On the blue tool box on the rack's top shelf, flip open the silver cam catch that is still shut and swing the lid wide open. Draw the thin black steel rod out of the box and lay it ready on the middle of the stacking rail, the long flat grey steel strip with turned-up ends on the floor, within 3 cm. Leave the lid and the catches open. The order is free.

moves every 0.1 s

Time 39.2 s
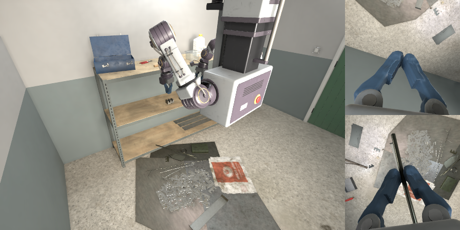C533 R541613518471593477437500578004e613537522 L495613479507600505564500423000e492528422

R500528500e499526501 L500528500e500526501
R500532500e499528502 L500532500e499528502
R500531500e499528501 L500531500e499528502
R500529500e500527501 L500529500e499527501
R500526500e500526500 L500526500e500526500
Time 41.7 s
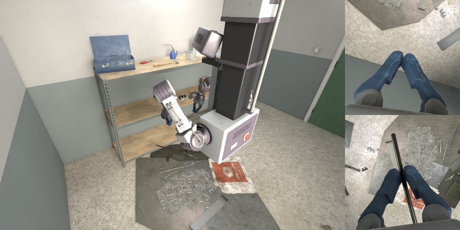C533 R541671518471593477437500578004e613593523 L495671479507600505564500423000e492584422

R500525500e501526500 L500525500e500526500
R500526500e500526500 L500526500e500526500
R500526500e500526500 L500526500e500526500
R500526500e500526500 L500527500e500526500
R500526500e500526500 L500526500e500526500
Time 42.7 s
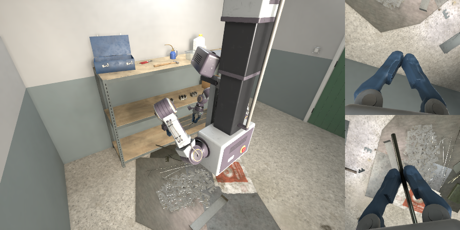C533 R541693518471593477437500578004e613615523 L495693479507600505564500423000e492606422

R500526500e500526500 L500526500e500526500
R500526500e500526500 L500525500e500526500
R500524500e501525499 L500524500e501525499
R500521500e502524498 L500521500e501525498
R500517500e502522498 L500518500e502522497
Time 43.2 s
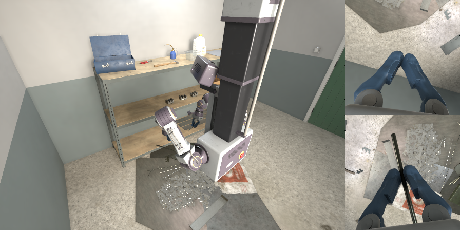C533 R541703518471593477437500578004e613626523 L495703479507600505564500423000e492617422

R500513500e502517499 L500513500e501517498
R500509500e501510500 L500509500e501510500
L500505500e500505501
hold
hold
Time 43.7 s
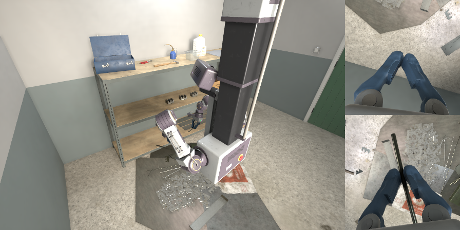C533 R541706518471593477437500578004e614631522 L495706479507600505564500423000e493621422

L500501500
hold
R500501500
hold
R500502500 L500502500
R500505500e500504500 L500505500e500504500
R500509500e500509500 L500509500e500509500
R500513500e501513500 L500513500e500513500
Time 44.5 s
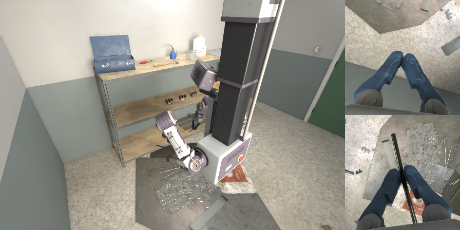C533 R541708518471593477437500578004e613632522 L495708479507600505564500423000e492623422

R500516500e501517500 L500516500e500517499
R500520501e501521500 L500520500e500521500
R500524500e500524500 L500524500e500524500
R500528500e499526501 L500528500e499526501
R500532500e498527502 L500532500e499527503
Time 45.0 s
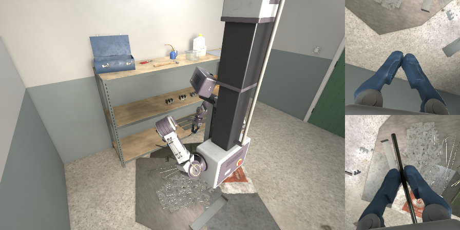C533 R541718518471593477437500578004e613641523 L495718479507600505564500423000e492632422

R500531500e499527501 L500531500e499527502
R500529500e500527501 L500529500e499527501
R500526500e501526500 L500526500e500526500
R500525500e500526500 L500525500e500526500
R500525500e500526500 L500525500e500526500
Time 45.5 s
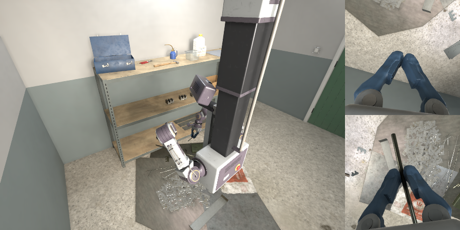C533 R541730518471593477437500578004e613653523 L495730479507600505564500423000e492643423

R500525500e501525499 L500525500e500526499
R500526500e501526499 L500526500e500526500
R500526500e500526500 L500527500e500527500
R500526500e500526500 L500526500e500526500
R500526500e500526500 L500526500e500526500
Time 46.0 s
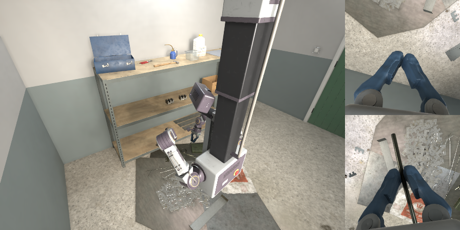C533 R541741518471593477437500578004e613664523 L495742479507600505564500423000e492655422

R500526500e500526500 L500526500e500526500
R500526500e500526500 L500526500e500526500
R500525500e501526500 L500525500e500526500
R500526500e500526500 L500526500e500526500
R500526500e500526500 L500526500e500526500
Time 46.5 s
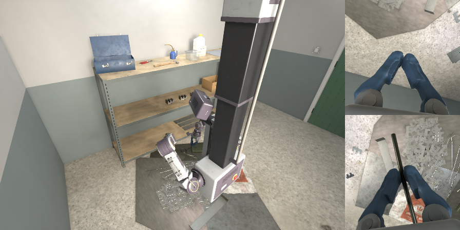C533 R541752518471593477437500578004e613675523 L495753479507600505564500423000e492666422

R500526500e500526500 L500526500e500526500
R500525500e500526500 L500525500e500526500
R500525500e501526500 L500525500e500526500
R500527500e500526500 L500527500e500526500
R500526500e500526500 L500526500e500526500
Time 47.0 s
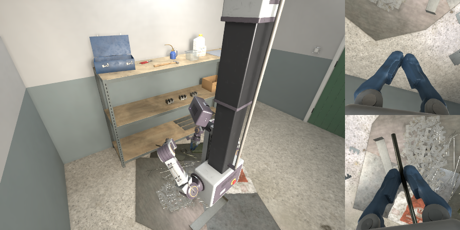C533 R541764518471593477437500578004e613686523 L495764479507600505564500423000e492677422

R500526500e500526500 L500526500e500526500
R500526500e500526500 L500526500e500526500
R500525500e500526500 L500525500e500526500
R500526500e500526500 L500526500e500526500
R500526500e500526500 L500526500e500526500
